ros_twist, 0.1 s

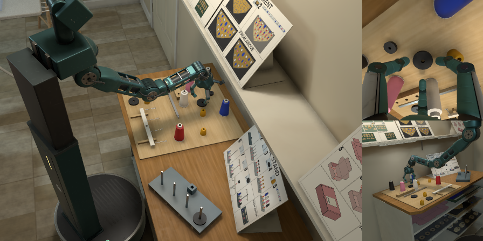R 665 -127 61, 0 1 -100, -99 -12 0, 65, tips 0 -41 152, 35 20 152, -35 20 152. Base. Camera -432 -1073 1440, 48 48 -74, 74 -68 4

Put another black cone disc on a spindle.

twist: {linear: {x: 0.000, y: 0.002, z: -0.063}, angular: {x: 0.00, y: 0.00, z: 0.00}}
gripper: {position: 0.064}
thumb: {thumb_x: 0.000, thumb_y: 0.000, thumb_z: 0.000}
index: {index_x: 0.000, index_y: 0.000, index_z: 0.000}
middle: {middle_x: 0.000, middle_y: 0.000, middle_z: 0.000}
cmd_vel: {linear: {x: 0.000, y: 0.000}, angular: {z: 0.00}}
